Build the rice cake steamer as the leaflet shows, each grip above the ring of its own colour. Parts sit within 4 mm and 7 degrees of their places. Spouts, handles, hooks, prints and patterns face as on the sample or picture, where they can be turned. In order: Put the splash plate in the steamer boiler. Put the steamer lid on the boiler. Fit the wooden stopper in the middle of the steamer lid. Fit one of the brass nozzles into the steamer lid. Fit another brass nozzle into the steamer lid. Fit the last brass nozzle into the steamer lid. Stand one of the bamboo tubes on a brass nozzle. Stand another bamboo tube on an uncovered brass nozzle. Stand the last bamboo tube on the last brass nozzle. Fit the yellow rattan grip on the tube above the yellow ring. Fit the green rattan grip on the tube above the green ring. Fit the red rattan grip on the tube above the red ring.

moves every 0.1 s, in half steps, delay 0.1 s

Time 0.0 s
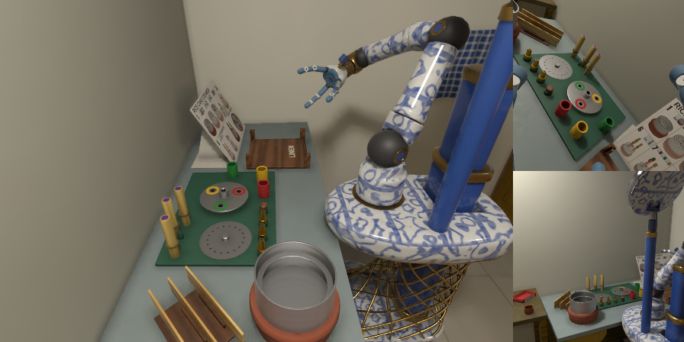C533 R547582505419530449445494584142t500418647i571541647m429541647e631537467

hold
R500496500
R500484500e500484500
R500468500e500468502
R500456500e500458500
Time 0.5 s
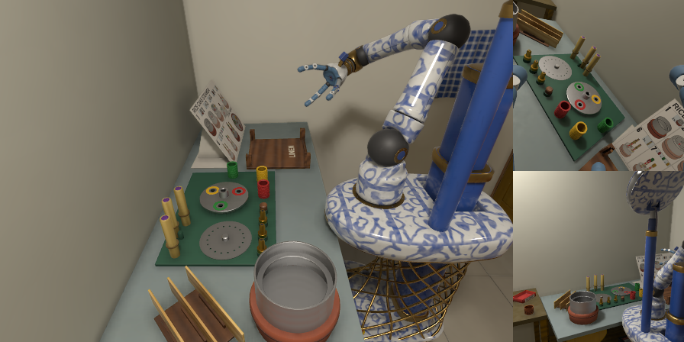C533 R547577505419530449445494584142t500418647i571541647m429541647e631533467

R500448500e498456496
R500452500e498456498
R500456500e500458500
R500458500e500460500
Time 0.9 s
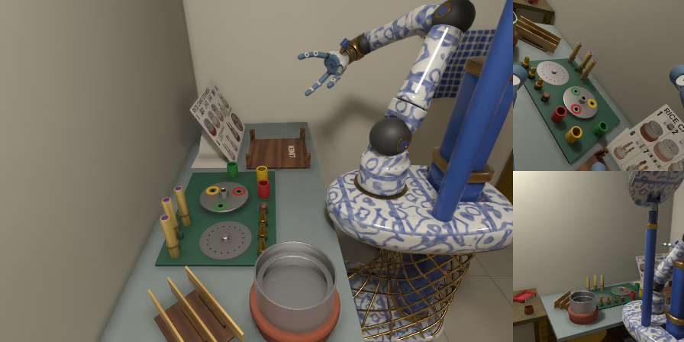C533 R547568505419531450446494584142t500418647i571541647m429541647e630524467

R500460498e500460500
R498462498e500460502
R500460500e502460502
R500460500e500458502
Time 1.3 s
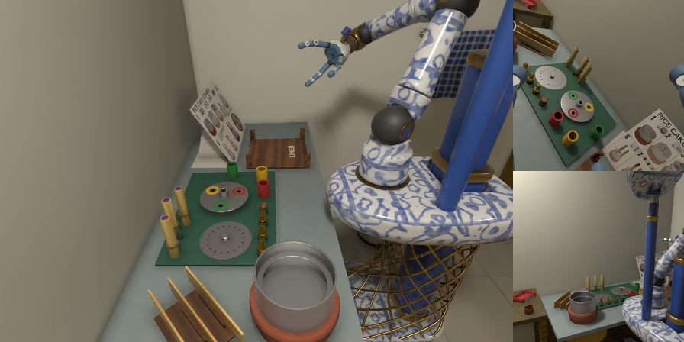C533 R547558505419530449446494584142t500418647i571541647m429541647e630515467

R500466500e502460504
R500480500e502470506
hold
hold
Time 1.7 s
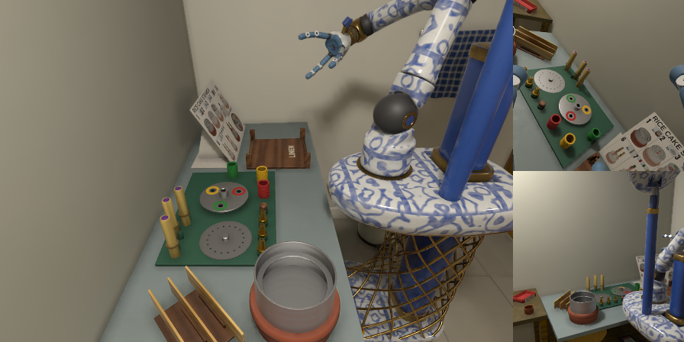C533 R547555505419530449445494584142t500418647i571541647m429541647e631509467

hold
hold
hold
R496498500
R486500495506498496500
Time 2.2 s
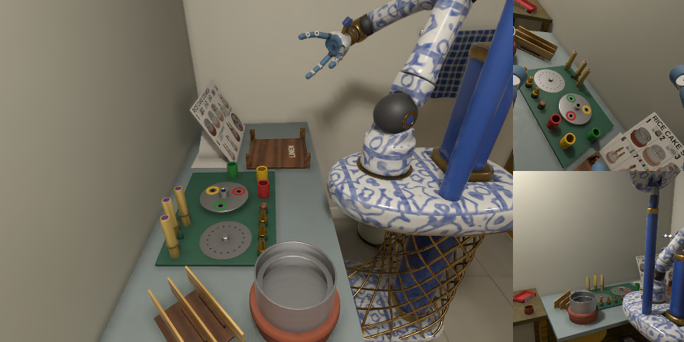C533 R547555505419530449445494584142t500418647i571541647m429541647e631509467

R463506489517496487500e471482486
R436512479528494476500e448470476
R411522469540490469500e425462466
R393538458549486464500e403458457
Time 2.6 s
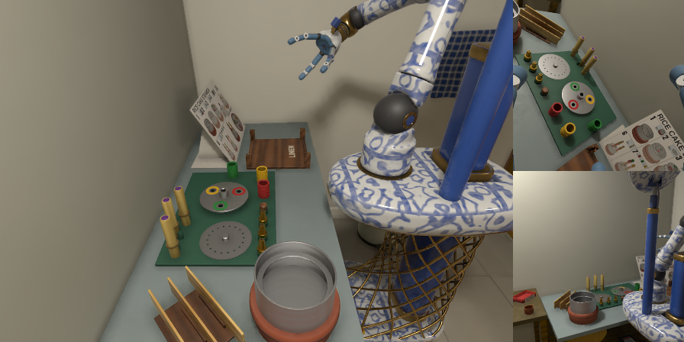C533 R535558501428552454440487579142t500418647i571541647m429541647e620503463

R378556447557480460500e384460447
R371574439563476459500e371470439
R371594432565470461500e363482436
R380610423562466467500e365496438
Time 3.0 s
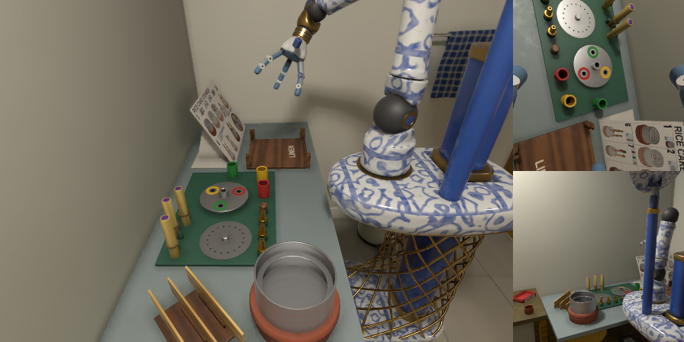C533 R509574489456586475422477558142t500418647i571541647m429541647e592497451

R394622418554462472500e373510441
R413624414546460476500e384522447
R434620419537462481500e400528453
R452606425527466488500e421528462
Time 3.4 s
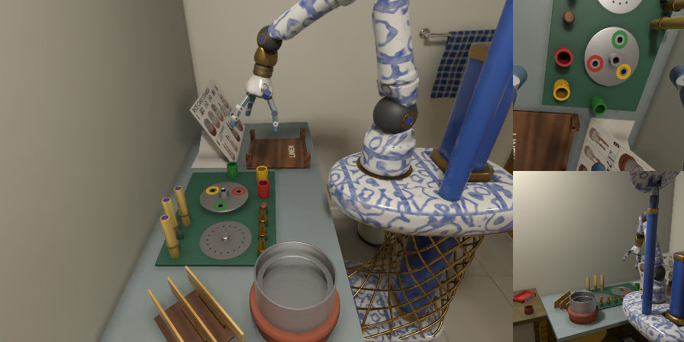C533 R490601472477597498406478525142t500418647i571541647m429541647e567501439

R472582442518474493500e442524474
R485552461510484495500e465516485
R495524482504492498500
hold
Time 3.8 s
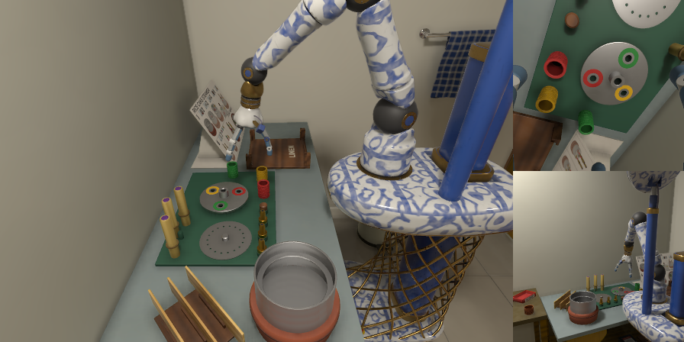C533 R486613463482598504402481510142t500418647i571541647m429541647e558505434

hold
hold
hold
R497508490t500504500i497498500m503498500
R492520479500498500500t500509500i492495500m508495500
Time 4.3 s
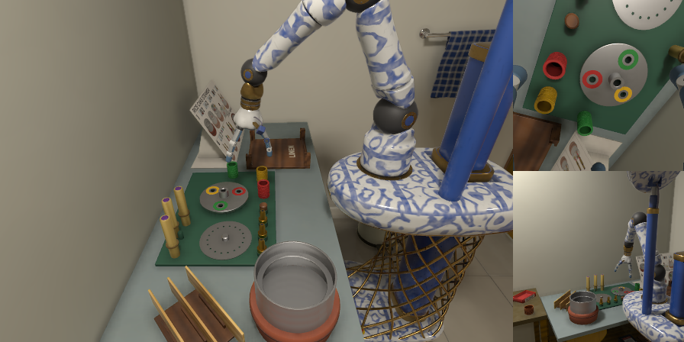C533 R485614462481598504402481510142t500419647i570540647m430540647e558505434

R485538459500492496500t500512500i490494500m510494500
R478554444501486492500t500510500i491495500m509495500
R473564432501482492500t500507500i491495500m509495500
R472570426501480490500t500505500i491495500m509495500
